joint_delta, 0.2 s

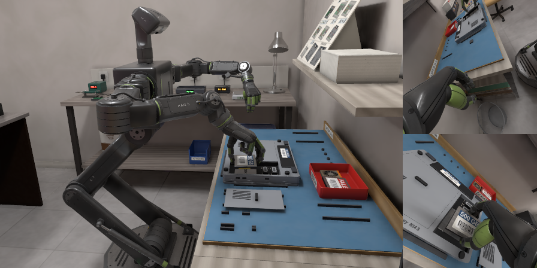R joints 89 84 -92 129 59 -61 50, 427 -320 76, 3 -1 -100, 100 5 3, 64, tips 15 10 125, 24 89 125, 6 89 125, -10 43 56, -22 42 51. L joints 87 76 -87 94 120 -68 -58, 442 349 81, 0 1 -100, -35 94 1, 14, tips 15 -32 124, 24 -62 125, 6 -61 125, -10 -40 66, -21 -39 60. Torso joints 323. Base. Camera 436 -1313 485, -14 94 -31, 99 14 -3

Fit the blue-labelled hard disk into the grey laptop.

R479470492507447483573486t502537492i499482499m500478496r500499500l500500500 L500500500500500500500501t500500500i500499500m500500500r500500500l500500500 B500500500
